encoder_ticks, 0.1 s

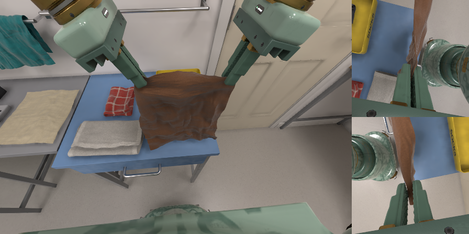R joints 118 46 -73 121 156 -114 29, 383 -135 1108, 0 25 -97, 100 0 0, 9. L joints 120 36 -78 118 145 -95 25, 387 46 1110, 1 -39 -92, -100 0 -1, 3. Torso joints 259. Base. Head -5 55. Camera 171 -6 1282, 57 -5 -82, -9 -100 0
3385,2577,1214,3429,3819,745,2375,9,3411,2461,1161,3394,3693,964,2335,3,259,0,0,2048,1991,2675

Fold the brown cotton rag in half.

3355,2584,1212,3450,3783,763,2369,5,3385,2465,1153,3414,3656,981,2335,4,258,0,0,2048,1991,2675
